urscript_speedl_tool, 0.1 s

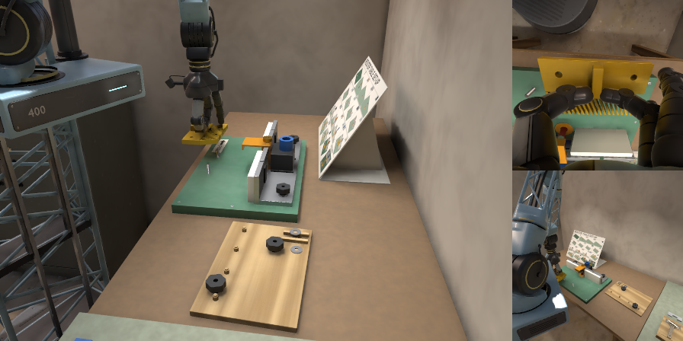R -159 419 1152, 0 100 1, 14 -1 99, 8, tips 0 -18 157, 30 98 175, 0 13 160, -30 95 176. Base. Camera 518, 0 44 90, 100 1 0

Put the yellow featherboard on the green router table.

speedl(in_tool([-0.123, -0.182, 0.010, 0.00, 0.00, 0.00]), a=5)
rq_move(255)
set_thumb([0.000, 0.000, 0.000])
set_index([0.000, 0.000, 0.000])
set_middle([0.000, 0.000, 0.000])
set_ring([0.000, 0.000, 0.000])
set_base([0.000, 0.000, 0.00])
